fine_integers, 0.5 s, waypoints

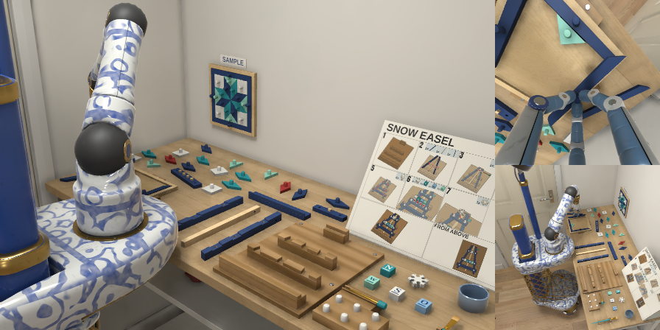R 331 426 71, 0 0 -100, -18 98 0, 8, tips 0 -12 146, 10 5 147, -11 6 147. Base. Camera -516 -963 696, 67 64 -37, 69 -72 0
33141,42627,7113,2875,-31268,42,785,0,-1180,14583,1005,536,14659,-1127,559,14678,0,0,0

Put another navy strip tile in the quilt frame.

33381,43835,4235,2904,-31360,-150,0,0,-602,14301,160,102,14209,-240,136,14167,4,-1,0
